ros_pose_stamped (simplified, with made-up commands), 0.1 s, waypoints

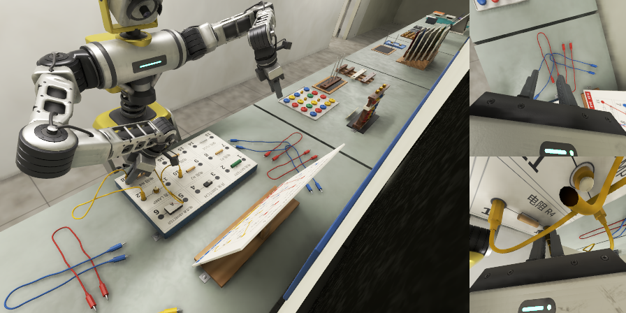R 220 -189 859, -29 -47 -83, 86 -52 -1, 11. L 378 329 1060, 24 41 -88, 86 -50 0, 37. Base. Camera 779 -411 1470, -44 60 -67, 74 66 11
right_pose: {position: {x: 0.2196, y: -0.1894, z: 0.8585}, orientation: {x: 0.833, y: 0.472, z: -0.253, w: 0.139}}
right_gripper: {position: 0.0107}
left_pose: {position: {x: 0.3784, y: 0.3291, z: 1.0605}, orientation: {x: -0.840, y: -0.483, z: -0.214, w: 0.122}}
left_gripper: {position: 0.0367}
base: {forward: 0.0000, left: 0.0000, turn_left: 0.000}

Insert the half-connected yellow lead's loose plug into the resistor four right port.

right_pose: {position: {x: 0.2202, y: -0.1890, z: 0.8589}, orientation: {x: 0.834, y: 0.475, z: -0.245, w: 0.138}}
right_gripper: {position: 0.0247}
left_pose: {position: {x: 0.3785, y: 0.3292, z: 1.0601}, orientation: {x: -0.839, y: -0.483, z: -0.215, w: 0.127}}
base: {forward: 0.0000, left: 0.0001, turn_left: 0.000}
